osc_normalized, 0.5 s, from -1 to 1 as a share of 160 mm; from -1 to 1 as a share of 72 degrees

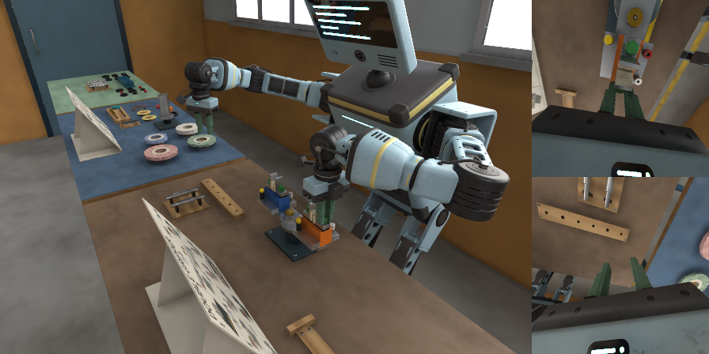R 517 -420 230, 0 -1 -100, 48 -88 0, 35. L 446 189 161, 1 -1 -100, -100 0 -1, 16. Base. Camera 962 802 701, -44 -77 -47, -86 51 -3

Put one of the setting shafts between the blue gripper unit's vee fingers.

[0.000, 0.000, 0.000, 0.000, 0.000, 0.000, 0.36, -0.001, 0.000, 0.014, 0.003, -0.004, 0.000, 0.37, 0.000, 0.000, 0.000]
